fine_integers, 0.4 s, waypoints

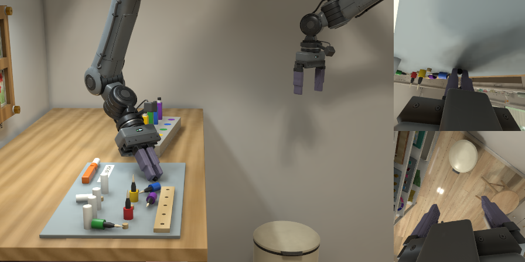R 80 -250 139, 0 0 -100, -17 -99 0, 94. L 94 456 27, -70 14 -70, -20 -98 0, 10. Base. Camera -761 1309 437, 63 -74 -25, -76 -65 0
8031,-24968,13944,-31263,2685,-37,9400,9387,45649,2719,-28167,2866,11726,1038,0,0,0

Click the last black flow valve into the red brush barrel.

8030,-24970,13947,-31263,2684,-37,9400,9646,45519,4631,-28433,2985,10912,0,0,-5,-2
